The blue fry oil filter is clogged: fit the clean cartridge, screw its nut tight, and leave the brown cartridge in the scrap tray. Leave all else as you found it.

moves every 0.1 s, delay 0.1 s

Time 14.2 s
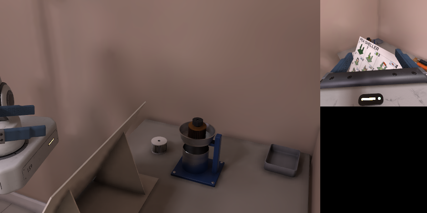C527 R435578397587516548549494413110e376507439

hold
B497500504
B490500513
B480499528
R498499501 B470499544
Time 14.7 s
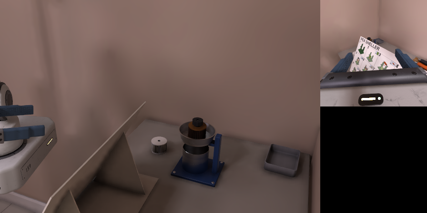C527 R434578399586516549550495414110e374507439

B462499559
R500500501 B455498572
B450497585
B447496593
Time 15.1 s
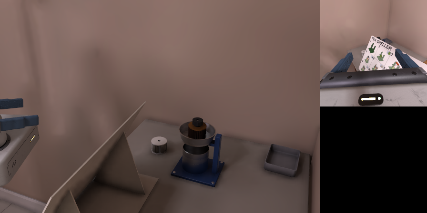C527 R426578409580516558559494420110e363507442

B447495597
R501500501 B449494598
B453492591
R500500499 B459491579
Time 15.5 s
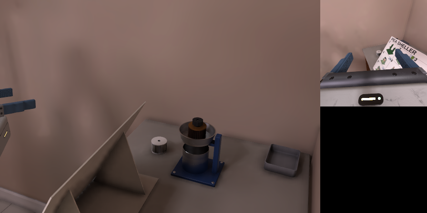C527 R417578425569516571572494431110e347507446

R500500499 B468491564
R501500501 B478489539
B488487514
R502501497 B499486502
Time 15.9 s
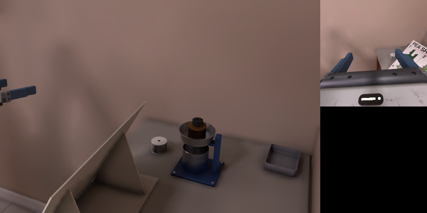C527 R408578442554516582584494446110e337507451

B509486508
R501500500 B520487525
B530489549
B538491572
